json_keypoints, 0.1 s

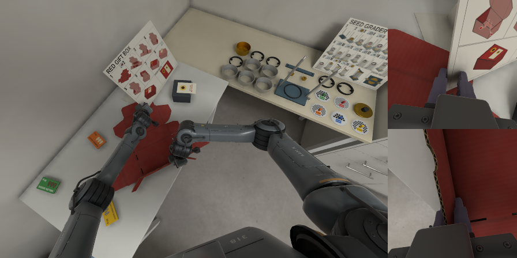R 358 41 31, -4 26 -97, 99 16 0, 11. L 736 142 39, 79 3 -61, 24 -93 27, 22. Base. Camera 215 -16 808, 35 -11 -93, -30 -95 0
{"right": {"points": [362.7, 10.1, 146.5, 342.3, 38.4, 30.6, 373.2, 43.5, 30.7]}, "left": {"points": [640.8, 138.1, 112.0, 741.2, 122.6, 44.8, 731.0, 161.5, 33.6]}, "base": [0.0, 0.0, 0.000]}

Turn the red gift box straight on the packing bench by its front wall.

{"right": {"points": [345.8, 7.0, 139.9, 320.1, 33.9, 25.4, 339.7, 37.3, 23.5]}, "left": {"points": [651.2, 145.5, 106.3, 750.7, 135.5, 37.3, 739.9, 171.6, 27.3]}}
